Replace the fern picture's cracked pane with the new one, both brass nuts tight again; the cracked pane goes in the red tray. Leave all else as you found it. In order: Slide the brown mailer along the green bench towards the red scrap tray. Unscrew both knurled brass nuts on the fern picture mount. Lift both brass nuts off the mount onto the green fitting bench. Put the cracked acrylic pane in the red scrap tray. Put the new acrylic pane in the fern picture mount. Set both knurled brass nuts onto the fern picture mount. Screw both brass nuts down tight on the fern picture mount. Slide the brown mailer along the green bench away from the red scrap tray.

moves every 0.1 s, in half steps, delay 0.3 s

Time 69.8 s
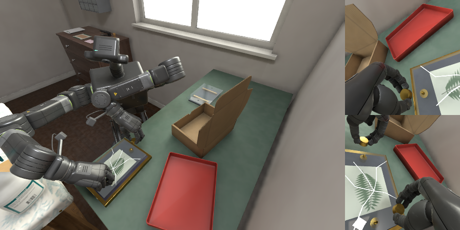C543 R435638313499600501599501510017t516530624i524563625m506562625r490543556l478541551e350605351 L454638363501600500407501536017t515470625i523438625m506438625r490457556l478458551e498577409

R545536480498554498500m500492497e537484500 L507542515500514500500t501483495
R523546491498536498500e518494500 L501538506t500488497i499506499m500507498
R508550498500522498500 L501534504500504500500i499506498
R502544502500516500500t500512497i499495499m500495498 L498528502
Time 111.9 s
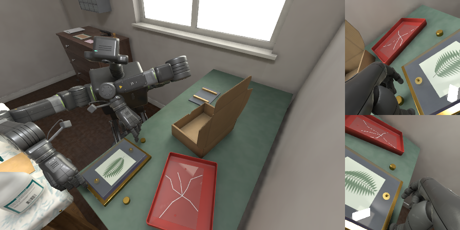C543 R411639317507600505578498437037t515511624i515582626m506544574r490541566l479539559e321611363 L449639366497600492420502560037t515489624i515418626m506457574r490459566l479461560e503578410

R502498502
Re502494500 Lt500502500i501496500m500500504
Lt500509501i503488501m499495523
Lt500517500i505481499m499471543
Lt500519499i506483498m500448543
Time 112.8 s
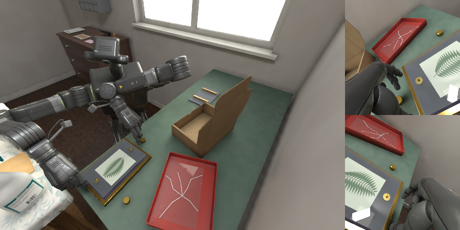C543 R412639317507600505578498437037t515511624i515582626m506544574r490541566l479539559e321611363 L449639366497600492420502560085t515509624i521397625m505419623r490459566l479461560e504578410

Ri500501500
Rt500497500i500504500m500500504
Rt500491501i503512501m499503522
Rt500483500i505515500m499525542
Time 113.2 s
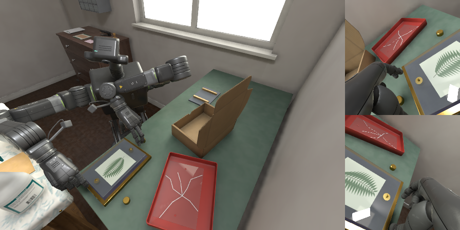C543 R412639317507600505578498437037t515511624i515582626m506544574r490541566l479539559e321611363 L449639366497600492420502560096t515512623i524394624m506394625r490459566l479461560e504578410

Rt500481498i506518498m500549542
Ri506512498m501557526
Rm501535508
Rm501518501
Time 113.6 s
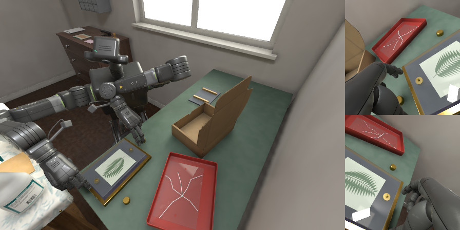C543 R412639317507600505578498437055t515501625i518594626m505548599r490541566l479539559e321611363 L449639366497600492420502560096t515512623i524394624m506394625r490459566l479461560e504578410

Rt500499500
hold
hold
R514496499t500508502i500497501m500498500 L505498505t501497501i500503501m500503500
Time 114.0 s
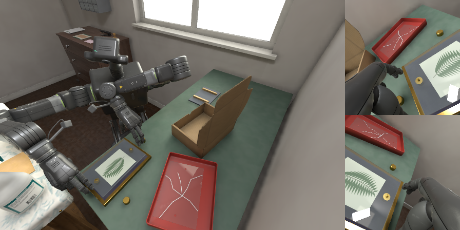C543 R412639317507600505578498437096t515488623i524606624m506604626r490541566l479539559e321611363 L449639366497600492420502560096t515512623i524394624m506394625r490459566l479461560e504578410

R529494493t500512501i500492501m500492499 L512496508502500500500t500492501i500508501m500509500
R550494487498498502500t500511501i500489501m500489500 L519496512504500499500t500489501i500511501m500513500
R567492481497498505500t500511500i500488500m500488500 L522496514505500497500t500487500i500512500m500513500
R583492477t500511500i500489500m500488500 L526496517505502497500t500488500i500511500m500512500e515496513
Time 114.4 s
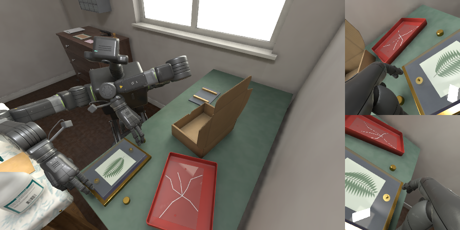C543 R413639317507600505578498437096t515492624i524604625m506605626r490541566l479539559e322610362 L449639367497600492420502560096t515511623i524396625m506396625r490459566l479461560e504578410

R593490475495500503500t500511500i500489500m500488500e588476462 L529498518505502497500t500487500i500511500m500512500e520496516
R598490472495498503500t500512500i500489500m500488500e594474464 L531504520506502499500t500486500i500511500m500512500
R600490471495498505500t500504500i500494500 L531512518506500499500t500499500i500506500m500503500
R598496472497498505500t501510499i499496500m500495499r500500499l500500499 L524520515506500499500t501489499i500504499m500504499r500500499l500500499e512498510
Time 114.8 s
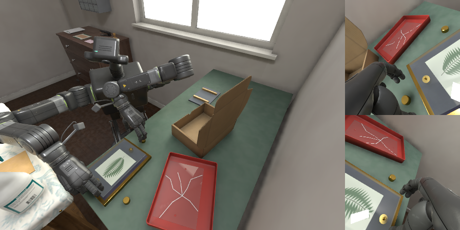C543 R426638312504600504579499438067t515507625i524588626m506589625r490541566l479539559e332608356 L454638369499600496420502560068t515495624i524412626m506412625r490459566l479461560e507578412

R590508473497500503500t500499500i500498500m500498500r500499500l500500501 L514526509t500499500i500502500m500502500l501500500e502490510
R565526481496500501500t500499500 L505524505t500496500i500504500m500504500e495490505
R542540488496500501500t501515497i500490498m500491498r500500499l501500499 L501520506t500489499i500507500m500506500r500500499l500500499
R521542495t500502500i500498500m500498500r500500501l501500500 L501516504t502473494i499515498m500513497r500500497l500500498
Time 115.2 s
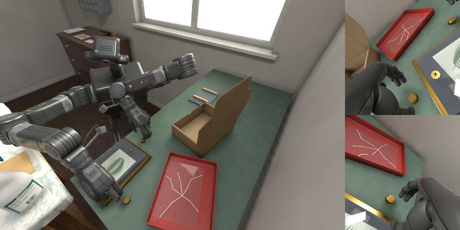C543 R445637306501600502579500439047t516517624i523580626m506579625r490541565l478539559e352603350 L459641372500600500421500561048t515484624i524421625m506420625r490459566l479461559e511578415

R514532499t500510498i500494499m500495499r500500499l500500499 L501512504t500497500i500502500m500502500r500500501l500500501
R506518501t499493501i500503501m500503501r500500501l500500501 L502506502t499511501i500495500m500496501l500500501
Lt499516503i501492501r500500502
L500498502
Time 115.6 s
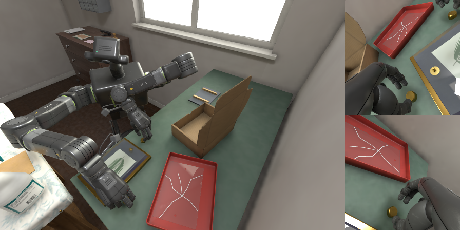C543 R453644304500600500579500439036t516523624i524574625m506574624r490540566l479539559e361605348 L459646372500600500421500561020t516467621i523432624m506431623r490460564l479461558e510577415

hold
Lt500501500
R500498502t500505500i500495500m500496500 L500500502t500495500i500505500m500505500
R500502502 L502504502t501487498i499505499m500505499r500500499l500500499
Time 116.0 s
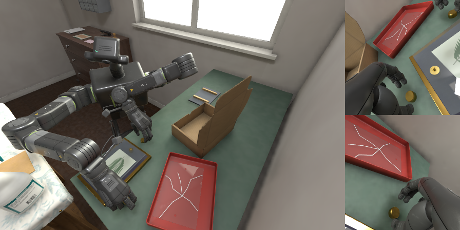C543 R454646304500600500579500439043t515518624i524576626m506576625r490540566l479539560e361607347 L459646372500600500421500561042t515482624i524424625m506424625r490460566l479461559e510578415

R500508502m500496500 L502508502t500498500i500502500m500501500r499500500l501500500
R498514502t501509498i500495499m500497499r500500499l500500499 L502514502t500496500i500503500m500502500
R498518502t500501500i500499500m500499500r500501500 L500518502t501485496i499509498m500509498r500500498l500499498
R499518504t500498501i500501500r500500501 L500518502t500498500i500502500m500502500r501500500l500500501
R501514504m500500501r500500501l501500500 L500514502t499506501i500497501m500498501l500500501
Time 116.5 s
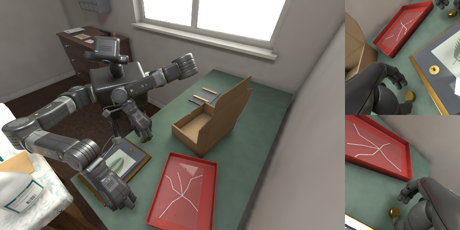C543 R454647304500600500579500439034t515522624i523571626m506572625r490540566l479539560e361607347 L460647372500600500421500561030t516474623i523429625m506428625r490460566l479461559e511578414

R500508502t500498500 L503510503t499513503r500500501
R502504500 L501510504t499512502
R502502500 Lt500508501
Lt500501500
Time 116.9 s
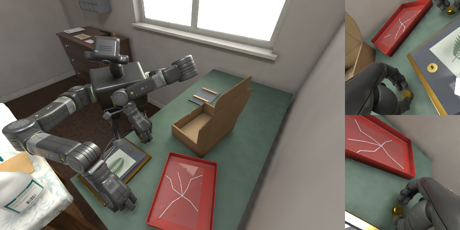C543 R453651304500600500579500439033t515523625i524571625m506571625r490540566l478539559e361609347 L460650372500600500421500561022t515469622i523431625m506431625r491460566l479461559e510579413

Lt500498500
Lt500497500
L500498502
hold
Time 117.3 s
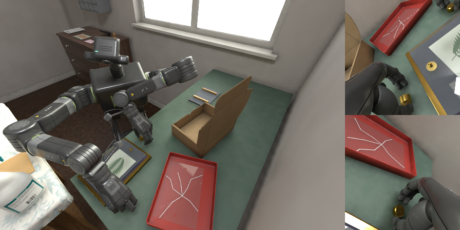C543 R454652303500600500579500439034t515523624i524571625m506571625r490540566l479539559e361609347 L460652372500600500421500561037t515481625i523429626m506429625r490460566l479461560e510580413

Lt500499500
hold
L500500502
hold
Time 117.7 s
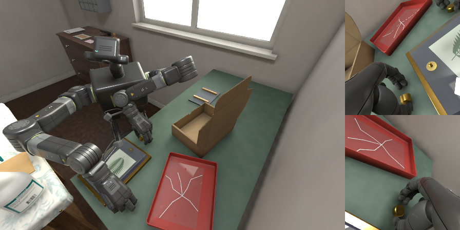C543 R454652304500600500579500439034t515523624i524571625m506571625r490540566l479539559e361609347 L460652372500600500421500561034t515478625i523429626m506429625r490460566l479461560e510580413

hold
hold
hold
Rt500502500i500497500m500497500 Lt500496500i500504500m500503500
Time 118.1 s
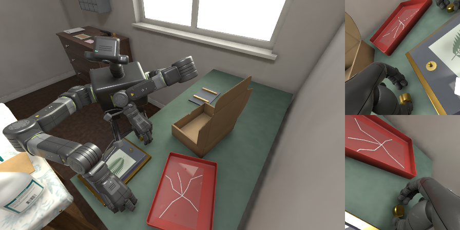C543 R454652304500600500579500439034t515523624i524571625m506571625r490540566l479539559e361609347 L460652372500600500421500561034t515478625i523429626m506429625r490460566l479461560e510580413

Rt500508500i500491500m500491500 Lt500491500i500510500m500509500
Rt500511500i500488500m500488500 Lt500492500i500508500m500507500
Rt500510500i500494500m500494500 Lt501492498i500504499m500503499r500500499l500500499
Rt500499500i500499500 Lt501487497i499506498m500505498r500500497l500500497
Rt500505498i499498499m500497498r500500499 Lt501485496i499507498m500507498l501500497
Rt501510497i499495498m500494497r500500497l500500497 Lr500500497
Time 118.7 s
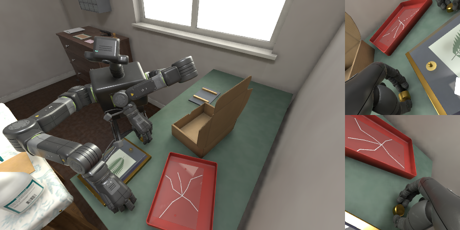C543 R454652304500600500579500439020t515528624i524563626m506564626r490540566l479539559e361609347 L460652372500600500421500561020t515472625i524437626m506436625r490460566l479461560e510580413

Rt501514496i499494498m499493497 Li499506498r500500497l501499498
Rr500500497 Lt501490497i499507498m499505498l501500498
Rt501514496i499493498m500492497r500500497l501501498 Lt501489496r500500497l500500498
Rr500500497l501501498 Ll500500498
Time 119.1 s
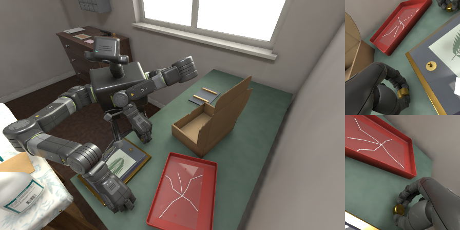C543 R454652304500600500579500439018t515529624i523562625m507562625r490540565l479539559e361609347 L460652372500600500421500561010t515464623i523439625m507439625r490460563l479461557e510580412

Rt501512497i499494499m500494498r500500497l501501498 L500498502m500505498r500499497l500500498
R501494504r500500497l500500498 L500496502
R501484504500498500500l500500498 L500488502r500499498l500499498
R500474502500496500500i499494498r500501497l500500498 L500478502
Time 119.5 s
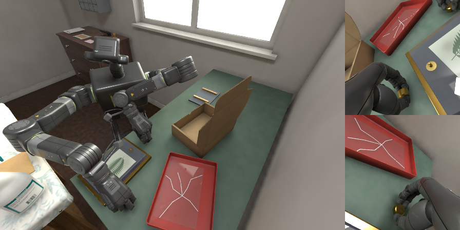C543 R454652304500600500579500439017t515529624i524561625m507562625r490540562l479540555e361609347 L460652372500600500421500561010t515464623i523440625m506439624r490460560l479460554e510580413

R500464502500496500500 L500470502
R501462504500496500500t500510498i499495498l500501499e507482503 L500468502r499499499l500499499
R501460504500496500500r500501499l500501499 L503468503
R497460503500494500500m500495498 L501468504
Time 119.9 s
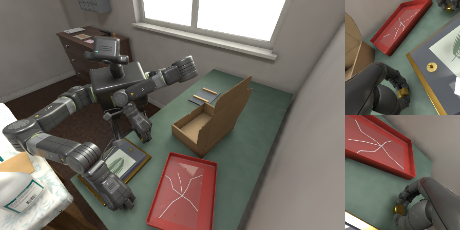C543 R454650304500600500580500440017t515530624i524562626m506562626r490540558l479540553e361609347 L460650372500600500421500561010t515464623i523440625m506439624r491459557l479460552e510580413

R488454509500486500500i500496499r499501499 L500466500
R473452516500476500500 L497464497500498500500
R449458530500458500500 L491460486e484484504
R423470542500442500500 L481458471500496500500
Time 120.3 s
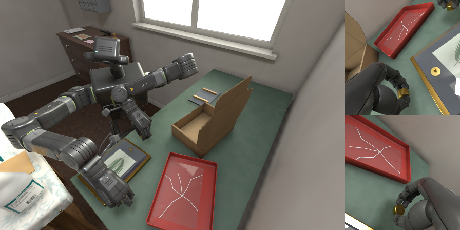C543 R454643304500600500582500443018t515529625i523561625m506562626r490541557l478541551e362605348 L460644372500600500421500561010t515464623i523440625m506439624r490458556l478459551e511578415

R409478549500432500500 L469466454500494498500
R403484551500430500500t501512496i499494498m500493497r500501499 L462476441500492500500
R412492546500438500500t501514496e445520512 L462486441500492500500
R425502541500452502500i498493498 L470494449498494500500
